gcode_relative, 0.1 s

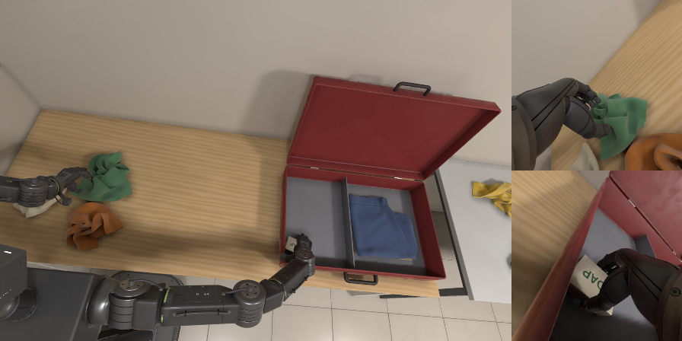R 335 -736 811, 0 0 -100, 97 -24 0, 55, tips 13 5 104, 18 72 105, 3 72 105, -10 72 102, -23 71 91. L 443 112 992, 8 -2 -100, -98 19 -9, 41, tips 12 -13 104, 18 -66 105, 3 -66 105, -11 -66 102, -24 -68 91. Base. Camera 86 -442 1965, 45 -7 -89, 8 -99 12

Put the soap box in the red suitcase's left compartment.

T1 G91 G1 X0.1 Y-0.5 Z-0.5 A0.0 B0.0 C0.0 S57.0
T1 M100 (index) 0.0 0.9 0.0
T1 M100 (middle) 0.0 1.2 0.0
T1 M100 (ring) 0.0 1.1 0.0
T1 M100 (little) 0.0 1.0 0.0
T2 G91 G1 X0.0 Y-0.4 Z0.0 A0.0 B0.0 C0.0 S40.3
